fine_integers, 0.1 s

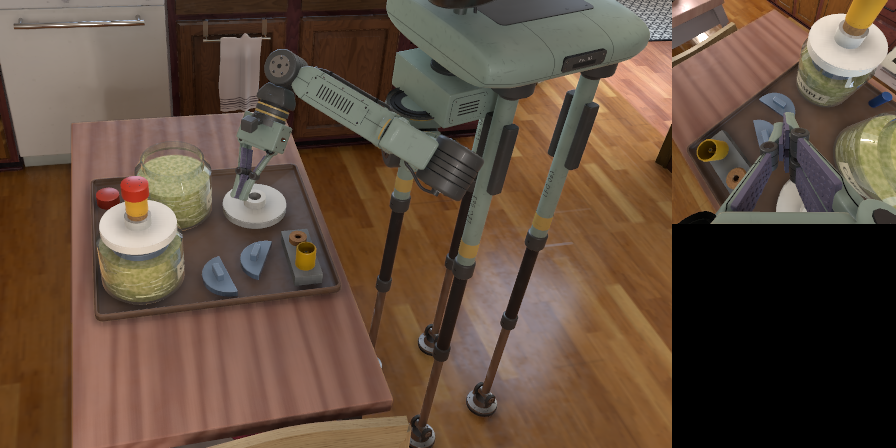R 659 54 159, 51 31 -80, 52 -85 0, 0. Base. Camera 1155 1118 1060, -43 -64 -64, -86 50 9
65922,5419,15858,-27209,-7705,-9085,0,0,0,0

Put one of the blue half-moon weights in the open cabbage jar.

65823,5682,15783,-27112,-7894,-9071,0,-12,13,1
